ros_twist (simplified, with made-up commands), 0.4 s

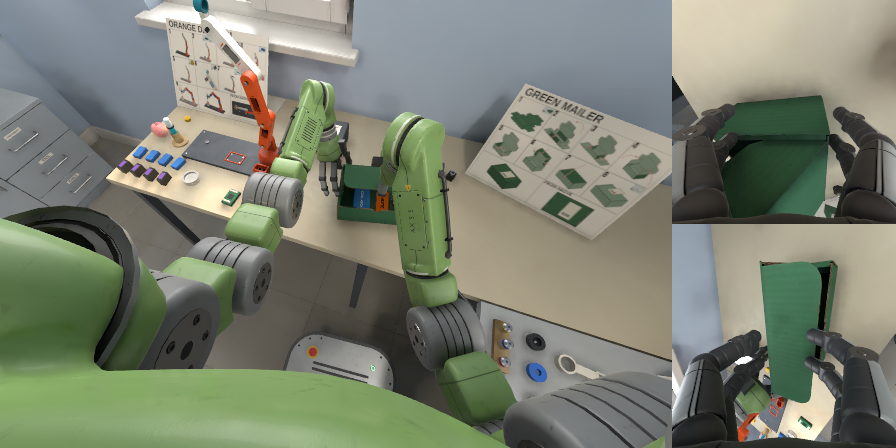R 544 -12 220, 50 6 -87, -86 -12 -50, 50, tips 18 -33 147, 18 33 147, -18 33 147, -18 -33 146. L 616 134 77, -16 -27 -95, 99 -9 -14, 110, tips 18 63 147, 18 -63 147, -18 -64 146, -18 63 147. Base. Camera 95 16 727, 48 12 -87, 24 -97 0

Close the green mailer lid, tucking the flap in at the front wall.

right_twist: {linear: {x: 0.021, y: 0.004, z: -0.112}, angular: {x: 0.00, y: 0.00, z: 0.00}}
right_gripper: {position: 0.050}
right_thumb: {thumb_x: 0.000, thumb_y: 0.000, thumb_z: 0.000}
right_index: {index_x: 0.000, index_y: 0.000, index_z: 0.000}
right_middle: {middle_x: 0.000, middle_y: 0.000, middle_z: 0.000}
right_ring: {ring_x: 0.000, ring_y: 0.000, ring_z: 0.000}
left_twist: {linear: {x: 0.000, y: 0.000, z: 0.000}, angular: {x: 0.00, y: 0.00, z: 0.00}}
left_gripper: {position: 0.111}
left_thumb: {thumb_x: 0.000, thumb_y: 0.000, thumb_z: 0.000}
left_index: {index_x: 0.000, index_y: 0.000, index_z: 0.000}
left_middle: {middle_x: 0.000, middle_y: 0.000, middle_z: 0.000}
left_ring: {ring_x: 0.000, ring_y: 0.000, ring_z: 0.000}
cmd_vel: {linear: {x: 0.000, y: 0.000}, angular: {z: 0.000}}
